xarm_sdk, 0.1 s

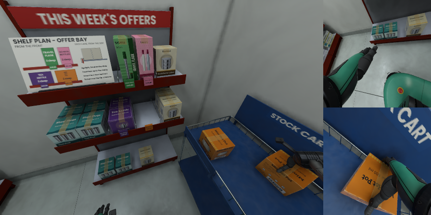R 373 -683 810, 1 1 -100, 37 -93 0, 96, tips 15 -34 108, 21 128 108, 4 127 111, -12 127 107, -29 118 91. L 168 259 622, -4 -32 -95, -65 -71 27, 29, tips 56 -104 75, 26 -143 97, 4 -153 102, -18 -145 97, -40 -123 85. Base. Head 0 36. Camera 102 0 1427, 79 0 -61, 0 -100 0
right.set_servo_cartesian([373.2, -683.2, 809.9, -179.8, -0.4, 22.0])
right.set_gripper_position(850)
right.move_thumb(15.2, -33.9, 107.8)
right.move_index(21.2, 128.0, 108.5)
right.move_middle(3.9, 127.5, 110.6)
right.move_ring(-12.5, 127.3, 107.3)
right.move_little(-28.9, 118.4, 90.7)
left.set_servo_cartesian([167.5, 259.0, 622.4, 164.2, -10.2, -39.7])
left.set_gripper_position(260)
left.move_thumb(55.8, -103.6, 74.9)
left.move_index(26.4, -143.1, 97.0)
left.move_middle(4.0, -152.9, 102.1)
left.move_ring(-17.9, -144.6, 97.2)
left.move_little(-39.7, -122.7, 85.2)
base.move(0.0, 0.0, 0.0)
head.move(0.1, 35.9)

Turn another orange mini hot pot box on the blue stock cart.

right.set_servo_cartesian([366.0, -660.7, 808.6, -179.9, -0.3, 29.2])
right.move_thumb(15.1, -31.1, 109.9)
right.move_index(21.0, 124.7, 110.5)
right.move_middle(4.2, 126.0, 111.2)
right.move_ring(-12.1, 126.6, 107.7)
right.move_little(-28.9, 118.9, 90.1)
left.set_servo_cartesian([167.2, 259.1, 622.4, 164.2, -10.2, -39.7])
left.set_gripper_position(257)
left.move_thumb(55.8, -104.0, 75.1)
left.move_index(26.5, -142.7, 97.4)
left.move_middle(4.0, -152.7, 102.1)
left.move_ring(-17.9, -144.0, 97.8)
left.move_little(-39.7, -121.9, 85.7)
base.move(0.1, -0.2, 0.0)
